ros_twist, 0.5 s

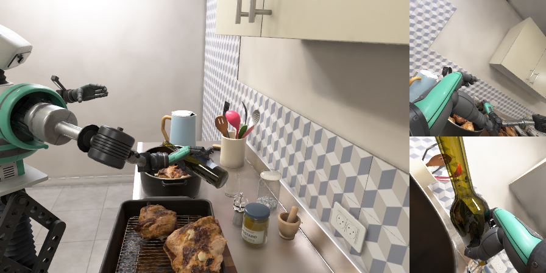R 473 -500 176, 52 -65 -56, 63 -16 76, 64, tips 19 5 125, 21 83 125, 4 85 125, -13 81 121, -27 81 109. L 401 56 388, -33 -94 -8, -84 33 -43, 96, tips 15 12 123, 21 -106 124, 4 -106 125, -13 -107 122, -28 -104 102. Camera -410 -1113 664, 78 53 -32, 57 -82 4

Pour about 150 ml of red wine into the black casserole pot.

right_twist: {linear: {x: 0.000, y: -0.004, z: 0.013}, angular: {x: -0.12, y: 0.02, z: 0.00}}
right_gripper: {position: 0.049}
right_thumb: {thumb_x: 0.000, thumb_y: 0.000, thumb_z: 0.000}
right_index: {index_x: 0.000, index_y: 0.000, index_z: 0.000}
right_middle: {middle_x: 0.000, middle_y: 0.000, middle_z: 0.000}
right_ring: {ring_x: 0.000, ring_y: 0.000, ring_z: 0.000}
right_little: {little_x: 0.000, little_y: 0.000, little_z: 0.000}
left_twist: {linear: {x: 0.000, y: 0.000, z: 0.000}, angular: {x: 0.00, y: 0.00, z: 0.00}}
left_gripper: {position: 0.096}
left_thumb: {thumb_x: 0.000, thumb_y: 0.000, thumb_z: 0.000}
left_index: {index_x: 0.000, index_y: 0.000, index_z: 0.000}
left_middle: {middle_x: 0.000, middle_y: 0.000, middle_z: 0.000}
left_ring: {ring_x: 0.000, ring_y: 0.000, ring_z: 0.000}
left_little: {little_x: 0.000, little_y: 0.000, little_z: 0.000}
